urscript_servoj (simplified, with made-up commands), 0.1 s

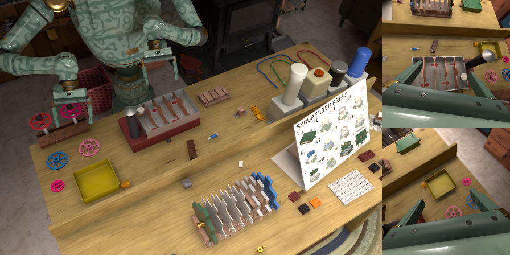R joints 33 64 -40 127 64 -105 -77, 441 -366 236, 59 -24 -77, -35 -94 2, 110. L joints 42 13 -56 125 63 -133 -80, 410 7 260, 62 -17 -77, -26 -97 1, 110. Torso joints 462. Base. Camera 1328 -373 1185, -54 31 -78, 48 87 1
right: servoj([0.5771, 1.1124, -0.6984, 2.2252, 1.1161, -1.8323, -1.3493])
right: rq_move(1)
left: servoj([0.7308, 0.2287, -0.9734, 2.1775, 1.1065, -2.3220, -1.3991])
left: rq_move(1)
set_torso([0.462])
set_base([0.000, 0.000, 0.0000])

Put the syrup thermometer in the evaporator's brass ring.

halt
